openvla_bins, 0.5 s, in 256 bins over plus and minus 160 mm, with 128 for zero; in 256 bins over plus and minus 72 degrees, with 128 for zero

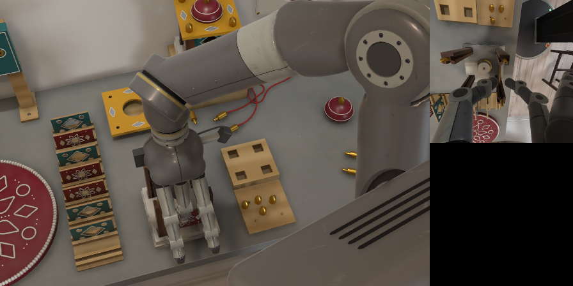R -65 100 1116, 4 66 75, 28 72 -64, 13, tips 0 -19 175, 30 122 159, 0 17 178, -30 123 158. Base. Camera 1931, 1 -57 -82

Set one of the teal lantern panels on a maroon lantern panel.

51 119 89 127 128 129 22 128 128 128 128 127 129 128 128 128 128 129 127 128 128 128
